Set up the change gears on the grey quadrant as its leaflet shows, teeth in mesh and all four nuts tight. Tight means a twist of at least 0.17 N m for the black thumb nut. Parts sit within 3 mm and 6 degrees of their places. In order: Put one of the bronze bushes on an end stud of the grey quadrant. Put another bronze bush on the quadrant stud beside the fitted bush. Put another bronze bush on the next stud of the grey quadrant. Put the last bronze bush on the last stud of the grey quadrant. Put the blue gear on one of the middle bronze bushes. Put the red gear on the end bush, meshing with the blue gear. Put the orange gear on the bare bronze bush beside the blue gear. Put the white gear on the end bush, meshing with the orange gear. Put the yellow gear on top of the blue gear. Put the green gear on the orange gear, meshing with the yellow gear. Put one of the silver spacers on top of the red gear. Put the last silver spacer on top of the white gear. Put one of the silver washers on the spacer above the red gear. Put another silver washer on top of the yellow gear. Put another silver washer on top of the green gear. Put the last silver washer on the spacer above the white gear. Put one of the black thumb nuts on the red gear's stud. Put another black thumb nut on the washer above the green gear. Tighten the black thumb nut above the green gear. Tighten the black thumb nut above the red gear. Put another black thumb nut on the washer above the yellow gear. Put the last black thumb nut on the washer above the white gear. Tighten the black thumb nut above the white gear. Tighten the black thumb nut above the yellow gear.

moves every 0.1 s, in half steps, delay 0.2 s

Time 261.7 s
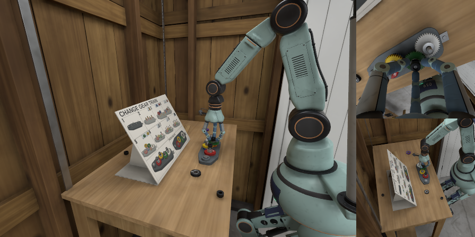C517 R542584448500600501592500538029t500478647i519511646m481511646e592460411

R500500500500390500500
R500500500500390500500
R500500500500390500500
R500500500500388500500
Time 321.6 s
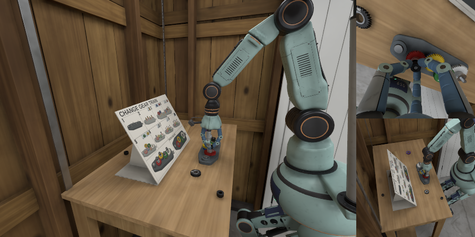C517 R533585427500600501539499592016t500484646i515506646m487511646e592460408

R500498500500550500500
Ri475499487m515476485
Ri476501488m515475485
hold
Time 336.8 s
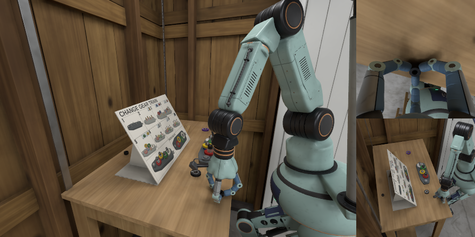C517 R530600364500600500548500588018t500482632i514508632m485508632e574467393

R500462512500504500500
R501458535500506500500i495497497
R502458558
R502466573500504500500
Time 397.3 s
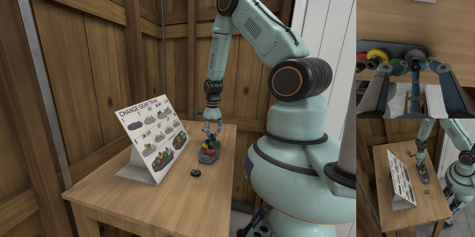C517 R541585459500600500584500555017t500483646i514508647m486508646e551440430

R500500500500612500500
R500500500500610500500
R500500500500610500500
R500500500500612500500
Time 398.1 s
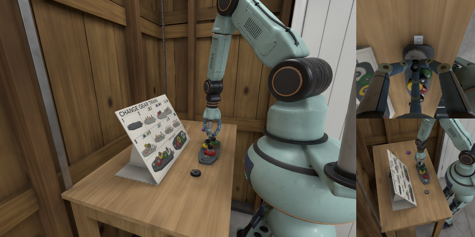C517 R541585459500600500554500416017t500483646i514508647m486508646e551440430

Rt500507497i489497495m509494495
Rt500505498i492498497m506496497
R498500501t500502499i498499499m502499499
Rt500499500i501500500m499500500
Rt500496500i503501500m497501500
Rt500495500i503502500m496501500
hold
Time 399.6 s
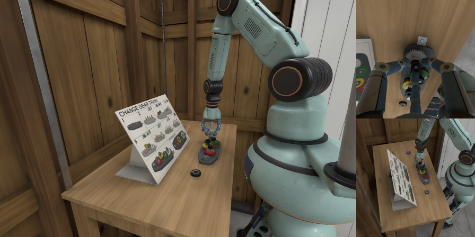C517 R541585459500600500589500454028t500478646i519511647m481510647e551440430

R500500500500390500500
R500500500500390500500
R500500500500390500500
R500500500500390500500
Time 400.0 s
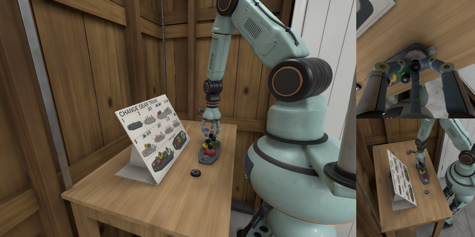C517 R541585459500600500594500534029t500478646i519511647m481511647e551440430

R500500500500388500500
R500500500500388500500
R500500500500388500500
R500500500500390500500
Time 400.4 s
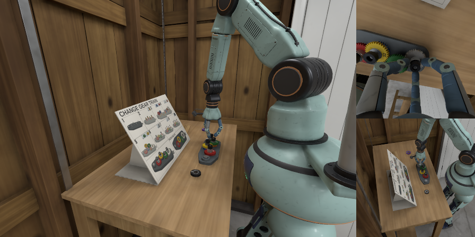C517 R541585459500600500538500592029t500478646i519511647m481511647e551440430

R500500500500390500500
R500500500500390500500
R500500500499388498500
R500500500499388498500
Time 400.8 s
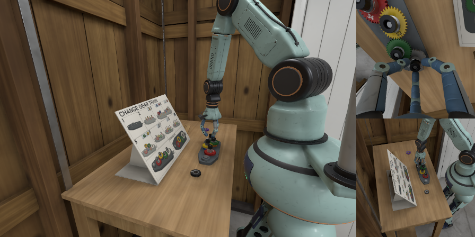C517 R541585459500600501468499595029t500478646i519511647m481511647e551440430

R500500500500390500500
R500500500500390500500
R500500500500388500500
R500500500500390500500
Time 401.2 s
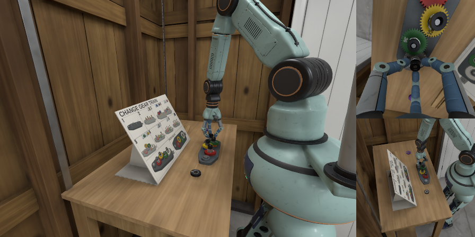C517 R541585459500600500405500530029t500478646i519511647m481511647e551440430

R500500500500390500500
R500500500500390500500
R500500500500390500500
R502500499500388500500
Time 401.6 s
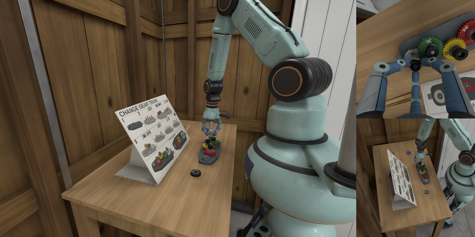C517 R541585459500600500413500450028t500478646i519512647m481511647e551440430

R502500499502390499500i501500500
R500500500502390499500
R498500501500398500500
R500500500500440500500
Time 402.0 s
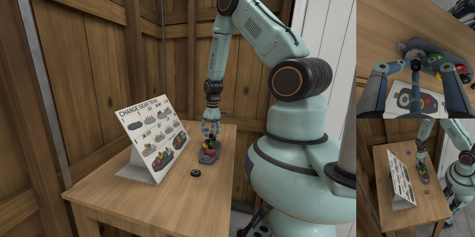C517 R541585459500600500479500402029t500478646i519511647m481511647e551440430

R500500500500478500500
hold
hold
Rt500504500i495497500m504498500
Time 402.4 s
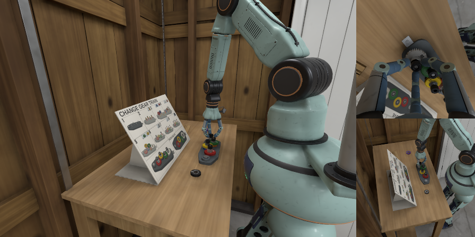C517 R541585459500600500506500400029t500478646i519511647m481511647e551440430

hold
Rt500504500m505497500
Rt500504500i499499499m505497500
Rt500504500m505497500
Rt500501500i498499499m502499499
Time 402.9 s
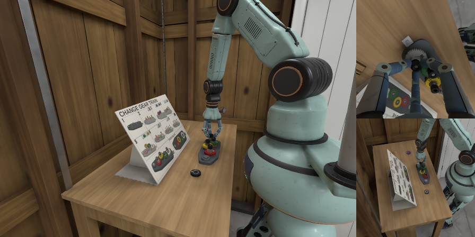C517 R541585459500600500506500400020t500482647i517510647m485509647e551440430

Rt500506497i489493495m510495495
Rt500511494i482490491m515491490
R500500500500510500500m516491490
R500500500500548500500
R500500500500584500500t500511495i483490491
R500500500500600500500t500512494i482490490m516490490
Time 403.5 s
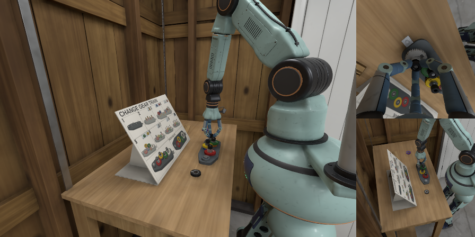C517 R541585459500600500498500400017t500484646i515509647m487508646e551440430

R500500500500604500500t500513493i479490488m518489489
R500500500500604500500t500515492i477489487m520487487
R500500500500604500500
R500500500500604500500
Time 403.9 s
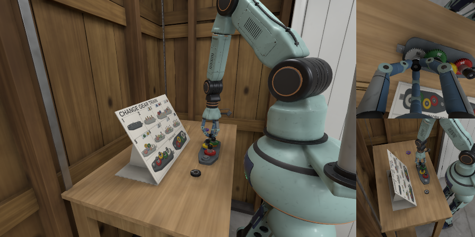C517 R541585459500600500439500421017t500484646i516508646m487508646e551440430

R500500500500604500500t500516492i477490487
R500500500500602500500
R499500498500602500500
R499500498500604500500
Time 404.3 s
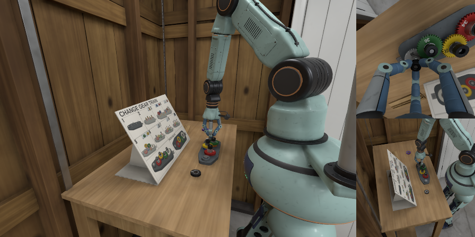C517 R541585459500600500401500487016t500484646i515508646m487508646e551440430

R500500500500604500500
R498500501501604502500
R497500499501604502500
R498500501500602500500
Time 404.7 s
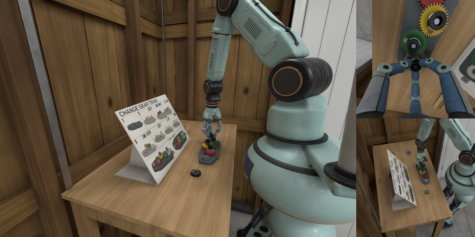C517 R541585459501600500426500567016t500483646i515508646m486507646e551440430

R498500501500602500500
R498500501501604502500
R498500501501604502500
R498500501500602500500
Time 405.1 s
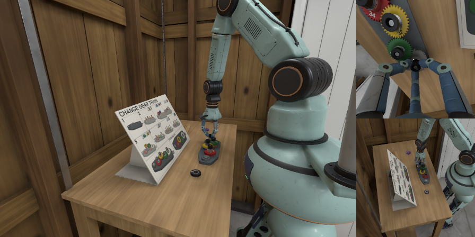C517 R541585459501600500494500600016t500484646i514508646m486507646e551440430

R498500501500604500500
R498500501500604500500
R498500501501592502500
R497500502501558502500i477492487m520486486
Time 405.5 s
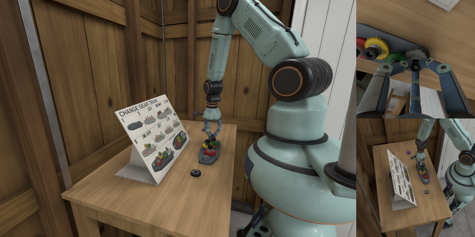C517 R541585459500600500565500576016t500484646i515507646m487508646e551441430

Ri476494487m519484486
Rm518482486
hold
R499500503500508500500
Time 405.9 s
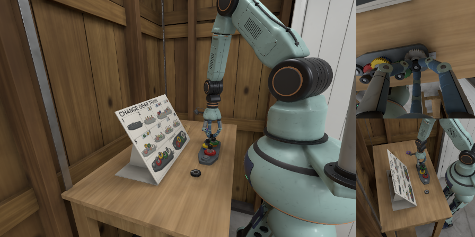C517 R541585459500600500587500549016t500484646i516506646m488511646e551441430

R499500503500538500500i475495487m517481486
R498500504500560500500
R498500504500544500500
Ri475497487m517480486
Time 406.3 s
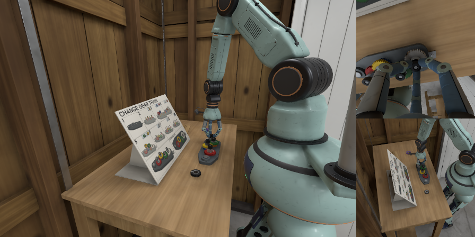C517 R541585459500600500594500533016t500484646i516506646m488510646e551441431

hold
R500500500i476499488m517478485
R499498498500510500500
R499500498500540500500
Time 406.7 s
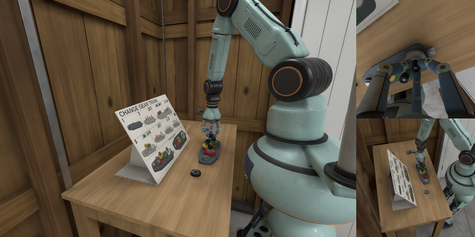C517 R541585460500600500598500521016t500484646i514505646m487511647e551441431

R500500500500560500500i476500488m517476485
R499498498500544500500
R499500498502518499500i475503489m515473485
hold
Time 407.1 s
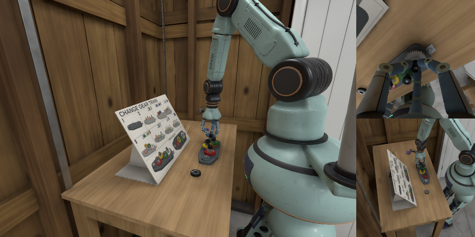C517 R541585460500600500600500492016t500484646i514505646m488513647e551441431

hold
R500500500500536500500i477495488m518479485
R500500500500566500500
R499500498501550502500
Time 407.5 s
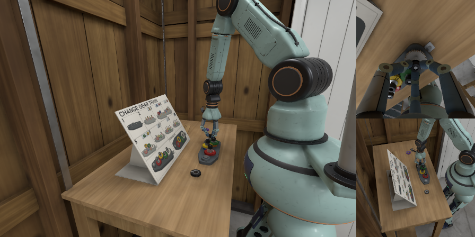C517 R541585459501600500599499486017t500484646i512511646m484507647e551441430

Rt500516491i483488489m520488487
R503500501498504501500i483483487m516504494
R503498498i484480487m511511500
Rt500514492i484479486m512513500
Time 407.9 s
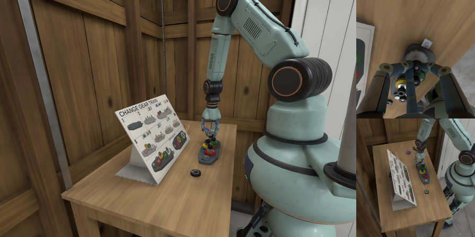C517 R540585460500600501591500459016t500486645i509516646m490489639e551440430

Rt500511494i485487490m509508499
Rt500504498i495495497m503502499
Rt500499500i500501500m499500500
Rt500497500i502502500m498501500
Rt500496500i504503500m496503501
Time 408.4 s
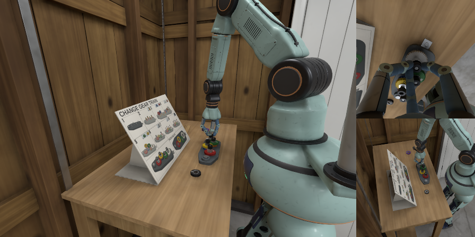C517 R541585460500600500591500458017t500485645i510516646m488489640e551440430

Rt500496501i507500500m491509504
Rt500495501i507497500m491516506
Ri505495500m492523507
R500502500500492500500i503496500m495516504
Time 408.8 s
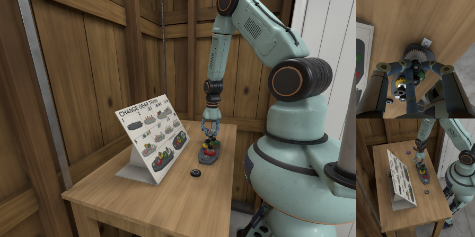C517 R541585459500600500591500458024t500481646i515517647m483493641e551440430

R500500500500458500500m500508502
R502500499500422500500i501498500m501505501
R502502499502404499500m501505501
R500502500502398499500m501502500
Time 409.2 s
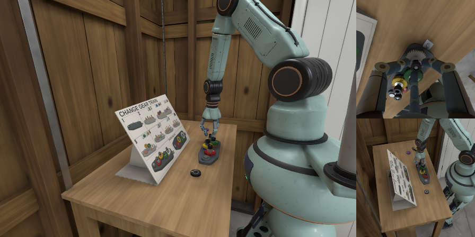C517 R541585459500600500599500487029t500478646i519512647m480511647e551440430

R500500500500398500500m500499500
R500500500500398500500m500499500
R500500500500400500500
R500500500500400500500
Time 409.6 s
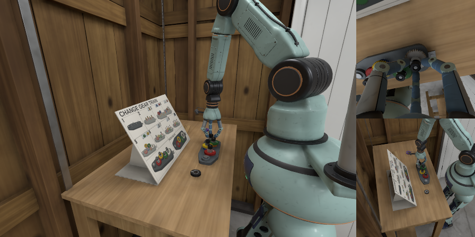C517 R541585459500600500581500559029t500478646i520511647m480512647e551440430

R500500500500400500500
R500500500499406498500
R500500500499442498500
R500500500500478500500
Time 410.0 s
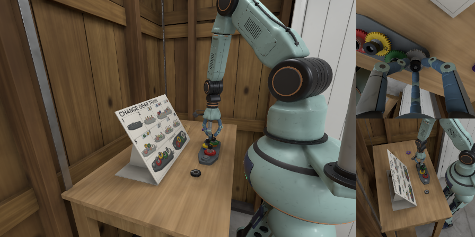C517 R541585459500600500521500598029t500478646i520511647m480511647e551440430

hold
hold
Rt500505500i496498500m504497500
hold
Ri496498500m504497500
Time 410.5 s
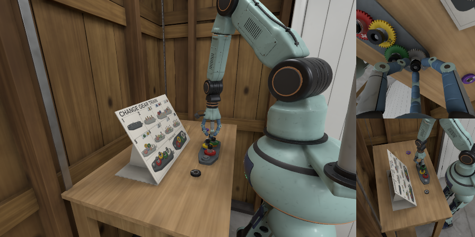C517 R541585459500600500512500599029t500478646i520511647m481511647e551440430

Rt500505500i496497500m505497500
Rt500499500i496498500m505498500
Rt500501500i499500500m501499500
Rt500507497i492495496m509495495
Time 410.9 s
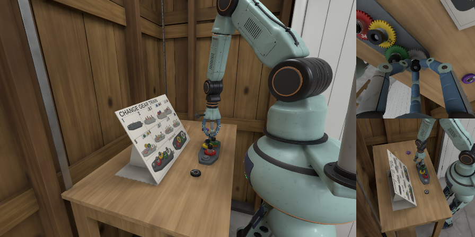C517 R541585459500600500512500599020t500482647i515509647m485509648e551440430

Rt500514493i484491490m517490489
R500500500500506500500t500518490i478488486m522487485
R498500501500534500500t500517491m521488486
R498498501500562500500
R498498501500576500500t500514493i481491489m518487489
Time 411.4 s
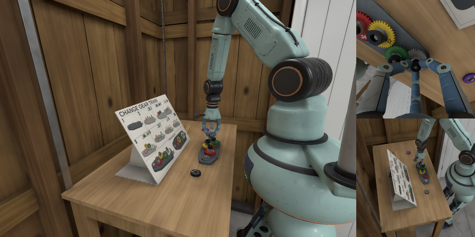C517 R541585459500600500517500599017t500484646i514508646m486508646e551441430

R498498501500576500500t500516492i477492487m518484487
R500498500500546500500t500514493i480496489m513483489
R500498500500516500500t500512495i482500492m510481491
Rt500514494i479500491m512479489
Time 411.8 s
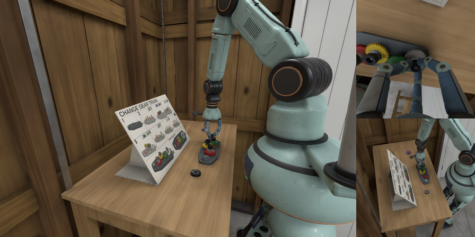C517 R541585459500600500563500578017t500484646i516502646m489513646e551441430

Rt500515492i477500489m514477487
R500500500501508502500t500516491i475499488m515477486
R500500500501536502500i475499487
R500498500500560500500
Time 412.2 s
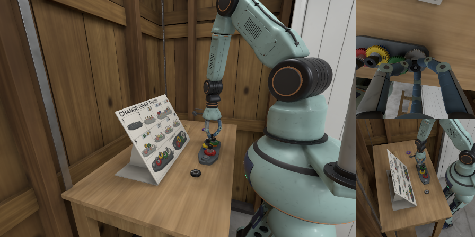C517 R541585459500600500567500574016t500484646i515504646m487511646e551441431

R500498500500546500500
R500500500500520500500i476500488m515477486
hold
Ri477501489m514474485
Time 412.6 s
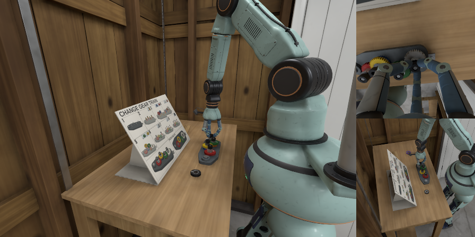C517 R541585460500600500585500552016t500484646i514504645m487512646e551440430

R501498497500506500500
R501498497500534500500i477503489
R501500497500560500500
R501500497500548500500
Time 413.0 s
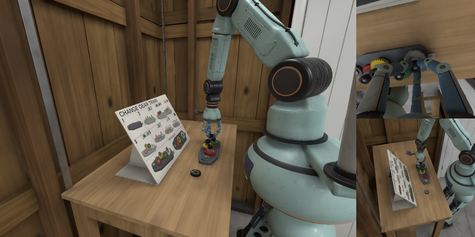C517 R541585460500600500590500543016t500484646i514504645m487512647e551440430

R501498497500520500500t501516492i477504489m513472485
Rt501517491i479498489
hold
R499500496500508500500t501517491i482495490
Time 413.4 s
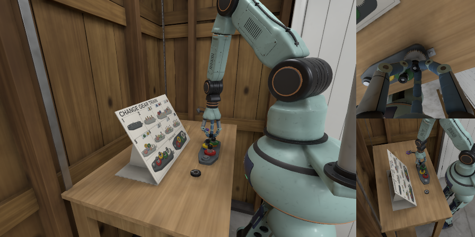C517 R541585460500600500597500523017t500483646i510511645m488513646e551440430

R499500498500544500500t501517491i487490492
R498500504500576500500t500518491i495485495m515484488
R498498504500558500500i495481494m513502496
Rt500516492i492479490m515508496
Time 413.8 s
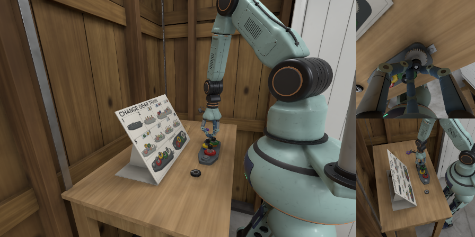C517 R541585459500600500600500494016t500485645i502518643m491488638e551440430

R502500503
hold
Rt500512494i489487492m510502496
Rt500504498i497494498m504502499
Rt500499500i501501500m499501500
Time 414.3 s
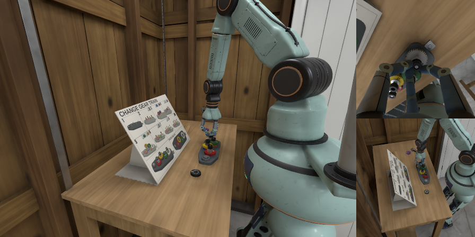C517 R541585459500600500599500485016t500485646i503518643m490489639e551440430

Rt500497500i503501501m497502501
Rt500496500i505502501m496503501
Rt500492500i512500502m490513505
R500500500t500495500i514496502m489522507
Ri511495502m487524508
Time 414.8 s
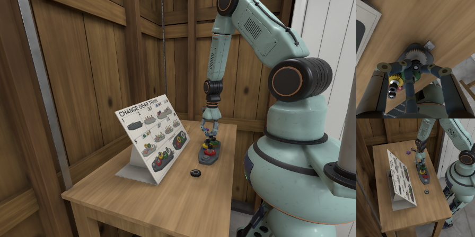C517 R541585459500600500599500484023t500480646i508519644m486490639e551440430

Ri507495501m489520506
R500498500i503497501m498508503
R502496499m500505502
R502494499i501499500m501503501
